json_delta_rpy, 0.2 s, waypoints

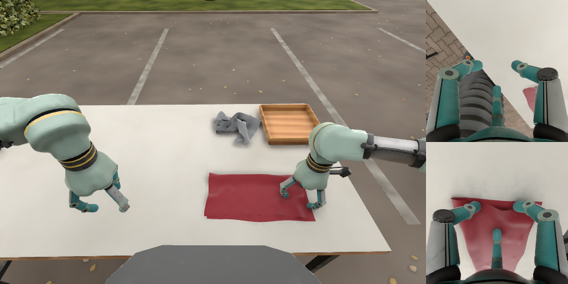R 435 -272 835, 1 0 -100, -87 49 -1, 67, tips 0 -41 147, 36 20 146, -36 21 146. L 347 247 958, 0 0 -100, 100 1 0, 60, tips 0 38 147, 33 -19 146, -33 -19 147. Base. Head 0 45. Camera 106 0 1397, 71 0 -71, 0 -100 0

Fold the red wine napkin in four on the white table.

{"right": {"position": {"x": -0.1, "y": 0.1, "z": -3.7}, "rotation": {"roll": -0.1, "pitch": 0.0, "yaw": 0.0}, "grip": 0.41, "thumb": {"thumb_x": 0.0, "thumb_y": 5.5, "thumb_z": -0.5}, "index": {"index_x": -6.0, "index_y": -3.0, "index_z": 0.0}, "middle": {"middle_x": 5.9, "middle_y": -3.5, "middle_z": -0.1}}, "left": {"position": {"x": 0.4, "y": -0.2, "z": -0.1}, "thumb": {"thumb_x": 0.0, "thumb_y": 0.0, "thumb_z": 0.1}, "index": {"index_x": -0.2, "index_y": 0.2, "index_z": -0.1}, "middle": {"middle_x": 0.3, "middle_y": 0.3, "middle_z": -0.1}}, "base": {"forward": 0.0, "left": -0.1, "turn_left": 0.0}, "head": {"pan": 0.1, "tilt": 0.0}}
